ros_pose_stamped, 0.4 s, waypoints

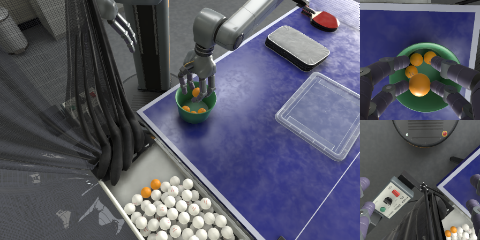R 366 -56 278, 0 0 -100, 0 100 0, 151, tips 22 -87 176, 22 87 176, -22 87 176, -22 -87 176. L 483 267 168, 13 -10 -99, -70 -71 -2, 31, tips 22 25 176, 22 -25 176, -22 -27 176, -22 27 176. Camera 1031 229 823, -54 -1 -84, -6 100 3
right_pose: {position: {x: 0.3661, y: -0.0559, z: 0.2776}, orientation: {x: 0.000, y: -1.000, z: 0.000, w: 0.001}}
right_gripper: {position: 0.1513}
right_thumb: {thumb_x: 0.0221, thumb_y: -0.0874, thumb_z: 0.1760}
right_index: {index_x: 0.0221, index_y: 0.0872, index_z: 0.1761}
right_middle: {middle_x: -0.0221, middle_y: 0.0872, middle_z: 0.1761}
right_ring: {ring_x: -0.0221, ring_y: -0.0872, ring_z: 0.1761}
left_pose: {position: {x: 0.4833, y: 0.2667, z: 0.1675}, orientation: {x: 0.921, y: -0.380, z: 0.078, w: 0.020}}
left_gripper: {position: 0.0311}
left_thumb: {thumb_x: 0.0221, thumb_y: 0.0250, thumb_z: 0.1759}
left_index: {index_x: 0.0221, index_y: -0.0254, index_z: 0.1757}
left_middle: {middle_x: -0.0221, middle_y: -0.0268, middle_z: 0.1762}
left_ring: {ring_x: -0.0221, ring_y: 0.0269, ring_z: 0.1762}

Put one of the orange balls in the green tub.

right_pose: {position: {x: 0.3660, y: -0.0562, z: 0.2777}, orientation: {x: 0.000, y: -1.000, z: 0.000, w: 0.000}}
left_pose: {position: {x: 0.4622, y: 0.2768, z: 0.1659}, orientation: {x: 0.923, y: -0.378, z: 0.067, w: 0.026}}
left_gripper: {position: 0.0312}
left_index: {index_x: 0.0221, index_y: -0.0253, index_z: 0.1758}
left_middle: {middle_x: -0.0221, middle_y: -0.0253, middle_z: 0.1760}
left_ring: {ring_x: -0.0221, ring_y: 0.0254, ring_z: 0.1759}
